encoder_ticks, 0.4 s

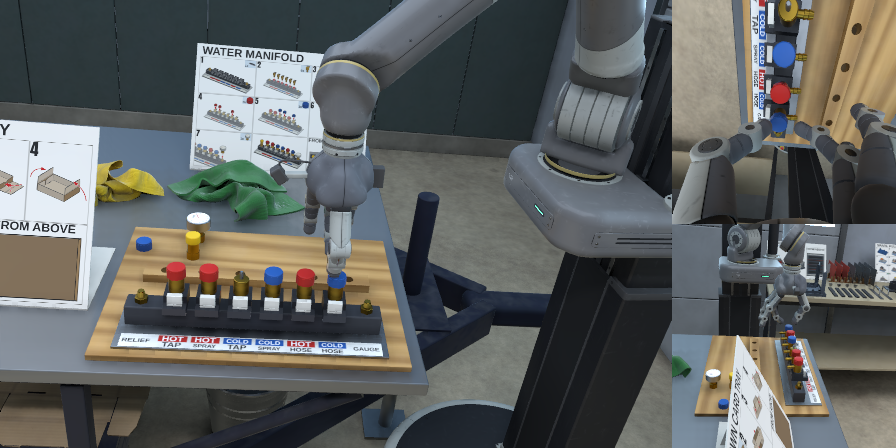R joints -49 29 -41 116 14 54 70, 514 130 154, -2 2 -100, -5 -100 -2, 29, tips 0 -28 174, 30 95 176, 0 24 176, -30 95 176. Torso joints 837. Camera 699 988 707, -18 -85 -49, -98 15 10
1486,2382,1584,3364,2209,2658,2849,29,0,-28,174,30,95,176,0,24,176,-30,95,176,837

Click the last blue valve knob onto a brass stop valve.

1645,2423,1643,3254,2185,2680,2608,37,0,-31,176,30,122,158,0,29,178,-30,122,159,837
